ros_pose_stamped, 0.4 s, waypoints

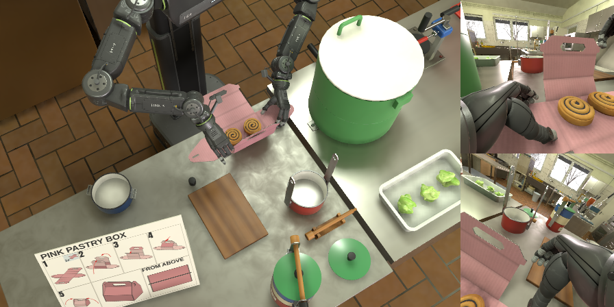R 551 -220 144, 8 25 -96, 99 -13 5, 66, tips -1 -22 96, 18 55 105, 3 58 105, -10 62 102, -27 97 79. L 504 12 16, 6 -71 -70, -99 6 -15, 64, tips 17 -3 105, 18 -81 106, 4 -80 105, -9 -82 102, -22 -81 89. Base. Camera 1170 -662 1628, -36 26 -90, 61 79 -1
right_pose: {position: {x: 0.5508, y: -0.2201, z: 0.1435}, orientation: {x: -0.741, y: -0.658, z: -0.116, w: 0.068}}
right_gripper: {position: 0.0657}
right_thumb: {thumb_x: -0.0008, thumb_y: -0.0222, thumb_z: 0.0958}
right_index: {index_x: 0.0178, index_y: 0.0545, index_z: 0.1053}
right_middle: {middle_x: 0.0031, middle_y: 0.0576, middle_z: 0.1052}
right_ring: {ring_x: -0.0101, ring_y: 0.0624, ring_z: 0.1018}
right_little: {little_x: -0.0266, little_y: 0.0967, little_z: 0.0793}
left_pose: {position: {x: 0.5041, y: 0.0123, z: 0.0162}, orientation: {x: 0.610, y: -0.691, z: 0.311, w: 0.230}}
left_gripper: {position: 0.0645}
left_thumb: {thumb_x: 0.0171, thumb_y: -0.0033, thumb_z: 0.1053}
left_index: {index_x: 0.0176, index_y: -0.0805, index_z: 0.1055}
left_middle: {middle_x: 0.0037, middle_y: -0.0802, middle_z: 0.1055}
left_ring: {ring_x: -0.0090, ring_y: -0.0819, ring_z: 0.1017}
left_little: {little_x: -0.0217, little_y: -0.0809, little_z: 0.0893}
base: {forward: 0.0000, left: 0.0000, turn_left: 0.000}

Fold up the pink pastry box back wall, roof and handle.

right_pose: {position: {x: 0.5518, y: -0.2318, z: 0.1430}, orientation: {x: -0.740, y: -0.656, z: -0.131, w: 0.070}}
right_gripper: {position: 0.0658}
right_thumb: {thumb_x: -0.0008, thumb_y: -0.0233, thumb_z: 0.0957}
right_index: {index_x: 0.0176, index_y: 0.0549, index_z: 0.1050}
right_middle: {middle_x: 0.0030, middle_y: 0.0578, middle_z: 0.1053}
right_ring: {ring_x: -0.0105, ring_y: 0.0621, ring_z: 0.1020}
right_little: {little_x: -0.0262, little_y: 0.0959, little_z: 0.0800}
left_pose: {position: {x: 0.5037, y: 0.0116, z: 0.0123}, orientation: {x: 0.611, y: -0.691, z: 0.310, w: 0.232}}
left_gripper: {position: 0.0687}
left_thumb: {thumb_x: 0.0127, thumb_y: 0.0010, thumb_z: 0.1053}
left_middle: {middle_x: 0.0037, middle_y: -0.0804, middle_z: 0.1055}
left_ring: {ring_x: -0.0103, ring_y: -0.0812, ring_z: 0.1020}
left_little: {little_x: -0.0228, little_y: -0.0819, little_z: 0.0895}
base: {forward: 0.0000, left: -0.0001, turn_left: 0.000}
